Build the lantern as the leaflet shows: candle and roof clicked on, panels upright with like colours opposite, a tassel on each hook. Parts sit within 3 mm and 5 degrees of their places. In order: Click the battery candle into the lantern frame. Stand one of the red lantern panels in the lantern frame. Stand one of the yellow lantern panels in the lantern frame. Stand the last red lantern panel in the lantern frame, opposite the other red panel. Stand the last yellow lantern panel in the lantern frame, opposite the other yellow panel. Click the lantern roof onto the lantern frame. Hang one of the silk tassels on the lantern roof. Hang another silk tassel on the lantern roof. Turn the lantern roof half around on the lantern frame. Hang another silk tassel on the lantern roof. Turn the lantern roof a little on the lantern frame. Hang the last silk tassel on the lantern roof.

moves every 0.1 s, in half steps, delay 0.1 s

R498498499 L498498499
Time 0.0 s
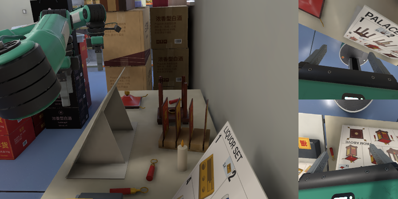C520 R439568436500600500479500598110e452527344 L447565528500600501521501402110e389525598

R498494499 L498494499
R498484499e500486500 L498484499e503486499
R496468498e500470500 L496468498e503470499
R496454498e500460500 L496454498e503458499
R496446498e501456503 L496446498e503456497
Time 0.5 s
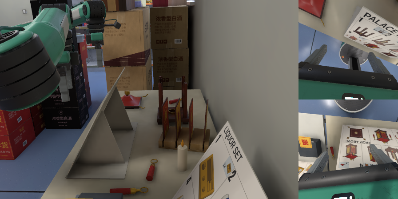C520 R439563436500600500479500598110e452523344 L447561528500600501521501402110e389521598

R498450499e501458503 L498450499e503456497
R500456500e502460501 L500456500e503460499
R498458499e500460500 L498456499e503460499
R498458499e500460500 L498456499e503460499
R496460498e500462500 L496460498e503462499
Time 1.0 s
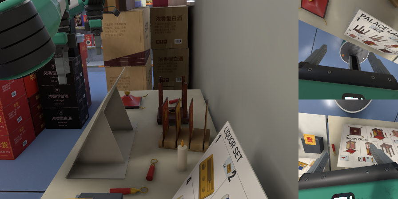C520 R439551436500600500479500598110e452512345 L448548528500600501521501402110e390510598

R498460499e500464500 L498460499e503462499
R498462499e502466501 L498462499e503464499
R498462499e502464501 L498460499e503462499
R498466499e500464500 L496466498e503462499
R496480498e501478498 L496480498e503476499
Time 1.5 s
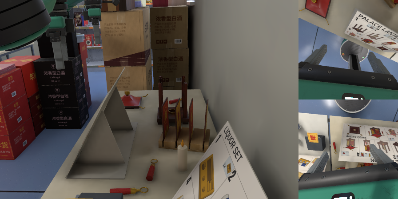C520 R439541436500600500479500598110e452501345 L448538528500600500521501402110e389499598

hold
hold
hold
hold
hold
